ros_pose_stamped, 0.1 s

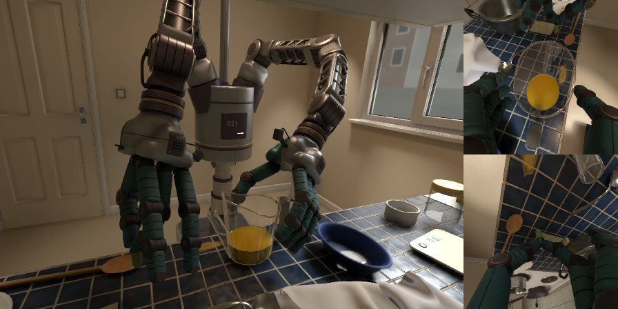R 935 -508 118, 25 -26 -93, 89 43 12, 0, tips 0 -14 231, 37 125 232, 0 12 234, -37 139 226. L 909 -230 93, 23 -67 -70, -95 -32 -1, 162, tips 0 98 232, 37 -93 235, 0 -93 235, -37 -93 235. Camera 1372 -493 401, -89 36 -28, 36 93 3
right_pose: {position: {x: 0.9355, y: -0.5076, z: 0.1184}, orientation: {x: 0.532, y: 0.827, z: -0.041, w: 0.179}}
right_gripper: {position: 0.0000}
right_thumb: {thumb_x: 0.0000, thumb_y: -0.0142, thumb_z: 0.2312}
right_index: {index_x: 0.0368, index_y: 0.1247, index_z: 0.2324}
right_middle: {middle_x: 0.0000, middle_y: 0.0119, middle_z: 0.2340}
right_ring: {ring_x: -0.0368, ring_y: 0.1385, ring_z: 0.2264}
left_pose: {position: {x: 0.9089, y: -0.2302, z: 0.0927}, orientation: {x: 0.749, y: -0.538, z: 0.316, w: 0.222}}
left_gripper: {position: 0.1623}
left_thumb: {thumb_x: 0.0000, thumb_y: 0.0980, thumb_z: 0.2319}
left_index: {index_x: 0.0368, index_y: -0.0925, index_z: 0.2350}
left_middle: {middle_x: 0.0000, middle_y: -0.0926, middle_z: 0.2350}
left_ring: {ring_x: -0.0368, ring_y: -0.0928, ring_z: 0.2347}

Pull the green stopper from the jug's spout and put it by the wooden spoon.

right_pose: {position: {x: 0.9342, y: -0.5093, z: 0.0838}, orientation: {x: 0.526, y: 0.827, z: -0.048, w: 0.193}}
right_thumb: {thumb_x: 0.0000, thumb_y: 0.0103, thumb_z: 0.2185}
right_index: {index_x: 0.0369, index_y: 0.1246, index_z: 0.2325}
right_middle: {middle_x: 0.0000, middle_y: -0.0276, middle_z: 0.2112}
right_ring: {ring_x: -0.0369, ring_y: 0.1382, ring_z: 0.2266}
left_pose: {position: {x: 0.8989, y: -0.2020, z: 0.1236}, orientation: {x: 0.749, y: -0.539, z: 0.313, w: 0.224}}
left_gripper: {position: 0.1673}
left_thumb: {thumb_x: 0.0000, thumb_y: 0.1000, thumb_z: 0.2319}
left_index: {index_x: 0.0369, index_y: -0.0951, index_z: 0.2349}
left_middle: {middle_x: 0.0000, middle_y: -0.0954, middle_z: 0.2348}
left_ring: {ring_x: -0.0369, ring_y: -0.0954, ring_z: 0.2346}
